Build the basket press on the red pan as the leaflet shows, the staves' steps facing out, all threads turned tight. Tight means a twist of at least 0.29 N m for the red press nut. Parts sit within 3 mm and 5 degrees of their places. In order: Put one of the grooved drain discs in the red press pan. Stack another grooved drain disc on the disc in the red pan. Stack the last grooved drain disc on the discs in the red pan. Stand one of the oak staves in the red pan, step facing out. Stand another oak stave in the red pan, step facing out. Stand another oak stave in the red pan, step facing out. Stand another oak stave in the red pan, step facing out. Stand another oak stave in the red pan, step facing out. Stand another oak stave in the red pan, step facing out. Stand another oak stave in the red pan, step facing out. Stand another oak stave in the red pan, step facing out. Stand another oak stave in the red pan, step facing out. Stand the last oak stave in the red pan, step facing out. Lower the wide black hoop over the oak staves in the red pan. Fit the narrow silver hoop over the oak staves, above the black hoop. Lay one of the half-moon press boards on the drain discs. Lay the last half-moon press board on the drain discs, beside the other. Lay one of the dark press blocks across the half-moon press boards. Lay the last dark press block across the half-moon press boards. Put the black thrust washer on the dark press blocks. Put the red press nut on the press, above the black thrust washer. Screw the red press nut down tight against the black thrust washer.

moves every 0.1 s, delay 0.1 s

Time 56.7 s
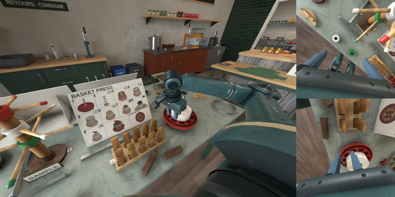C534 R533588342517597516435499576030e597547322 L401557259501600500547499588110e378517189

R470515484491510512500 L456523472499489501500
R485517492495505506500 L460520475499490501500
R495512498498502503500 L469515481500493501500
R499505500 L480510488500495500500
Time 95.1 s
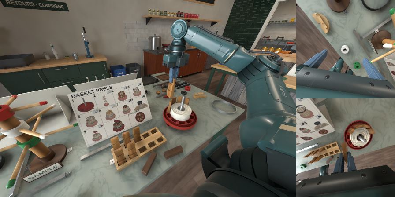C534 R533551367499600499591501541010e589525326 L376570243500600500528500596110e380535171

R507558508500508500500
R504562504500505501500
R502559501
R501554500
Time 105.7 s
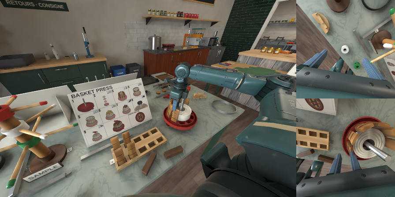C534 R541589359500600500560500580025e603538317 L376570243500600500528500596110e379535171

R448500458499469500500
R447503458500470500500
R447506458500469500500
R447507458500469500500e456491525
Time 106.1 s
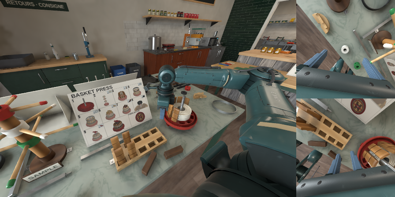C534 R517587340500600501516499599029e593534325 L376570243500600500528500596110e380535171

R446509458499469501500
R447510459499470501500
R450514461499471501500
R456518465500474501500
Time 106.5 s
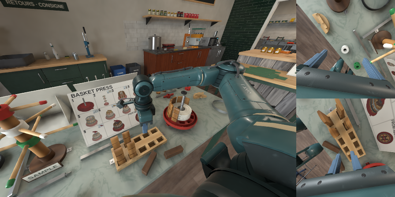C534 R494591322500600500471500596029e571531335 L376569243500600500528500596110e380535171

R468523475500482501500
R482526486500490501500e474509503
R493525495
R498519500500499500470
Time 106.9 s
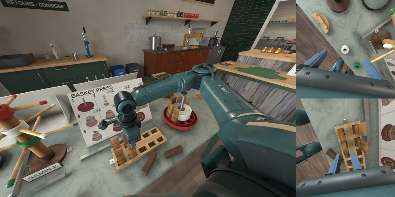C534 R483601313500600501449499586029e553535339 L376570243500600500528500596110e380535171

R500512501
R500505500
R500502500
hold
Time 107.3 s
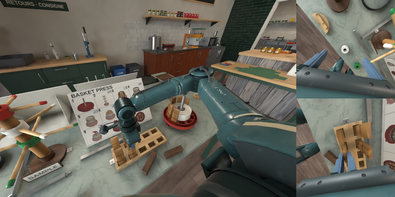C534 R482606313500600501449500586011e551537339 L376570243500600500528500596110e380535171

hold
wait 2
R500491500
R501480500
R503469502500501500500
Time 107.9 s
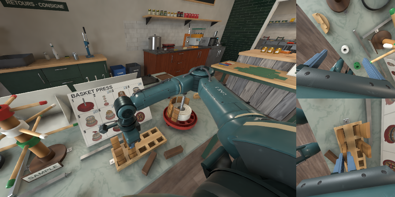C534 R482603313500600500449500586010e552537339 L376570243500600500528500596110e380535171

R508462506500502500500
R522460514500506500500
R536461522500509500500
R544465527500511500500e554489486
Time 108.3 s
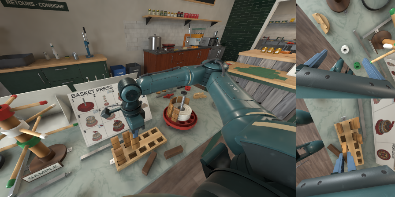C534 R487589316500600501453499588010e559530338 L376570243500600500528500596110e380535171

R547467530500512500500e554493482
R548469530500512499500e551496479
R548469530500512499500
R548469530500512499500
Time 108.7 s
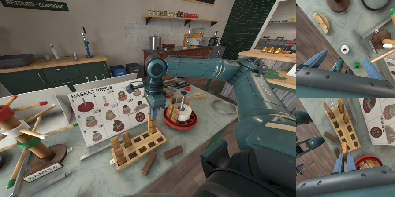C534 R509573329499600501471499596010e582527330 L376570243500600500528500596110e380535171

R548468530500512499500
R549468531500512499500
R547469530500512499500
R543472528500511499500
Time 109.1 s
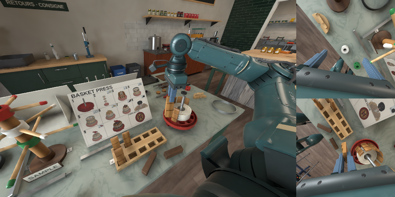C534 R530560342499600500488500599010e597529321 L376570243500600500528500596110e380535171

R539475525500510499500e512498489
R537480523501509499500e510494489
R534488522501509500500e510493488
R529507518500507500500e511503489
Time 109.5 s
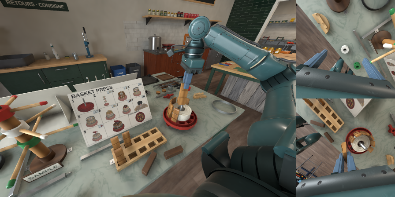C534 R546550352499600500502500600010e603529316 L376570243500600500528500596110e380535171

R520533513500505499500e512514490
R512554508500503499500e513520489
R507562504500502500500e512519488
R504562501
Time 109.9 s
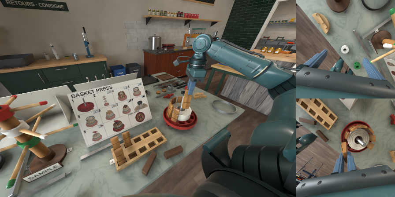C534 R554562357500600500508500600010e608533311 L376570243500600500528500596110e379535171

R502558500
R501548500
R500533500
R500520500
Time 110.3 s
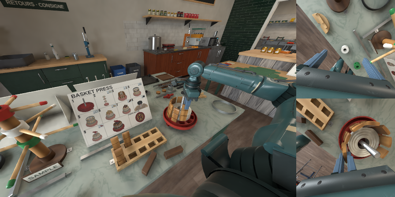C534 R555589357500600500510500600010e611539308 L376570243500600500528500596110e380535171

R500508500
hold
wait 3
R500501500
R501502501
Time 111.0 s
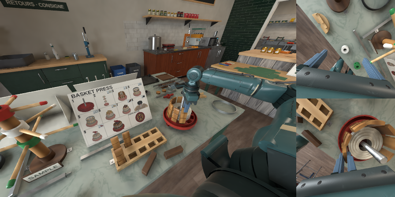C534 R555592357500600500510500600010e611540308 L376570243500600500528500596110e380535171

R503503501
R502504501
R501505501
R500505500
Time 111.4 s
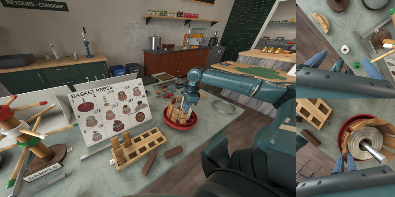C534 R556593358500600500510500600010e611540307 L376570243500600500528500596110e380535171

R500505500
R500505500
R500505500
R500505500
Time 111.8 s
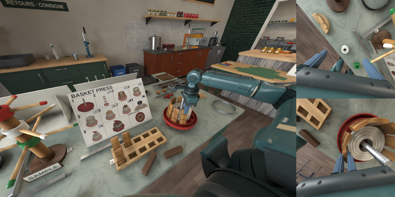C534 R556595358500600500510500600010e611540307 L376570243500600500528500596110e380535171

R500505500
R500505500
R500504500500500500515
hold
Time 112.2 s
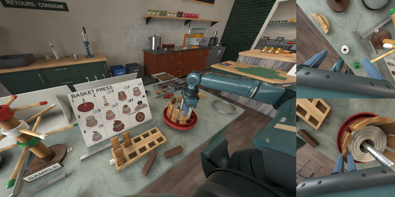C534 R556597358500600500510500600010e611540307 L376570243500600500528500596110e380535171

hold
hold
hold
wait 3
R500490500
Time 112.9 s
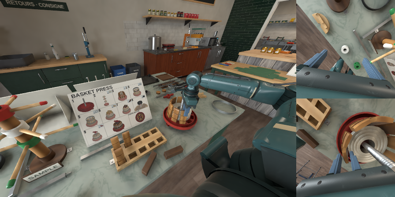C534 R556598358500600500510500600025e611540307 L376570243500600500528500596110e380535171

R498481499
R490475497500498500500
R480476493500496499500
R463483486500492499500
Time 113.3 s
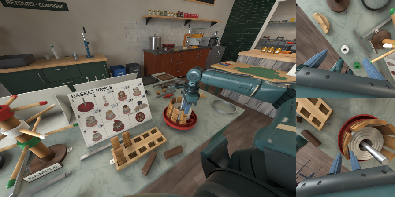C534 R555593357500600500509500600025e611539308 L376570243500600500528500596110e380535171

R449491481500489500504e477481524
R441498477500487500500
R440501477500487500500
R440504477500486501500
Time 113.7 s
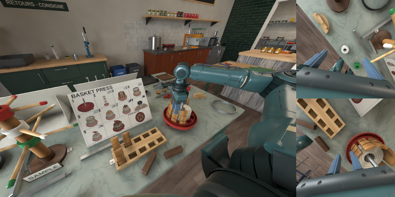C534 R535587350501600501494500600029e602532317 L376570243500600500528500596110e380535171

R440506477500486501500e453484529
R440507477500487500500e448484527
R440508478499487500500e444487524
R440509478499487501500e441491520
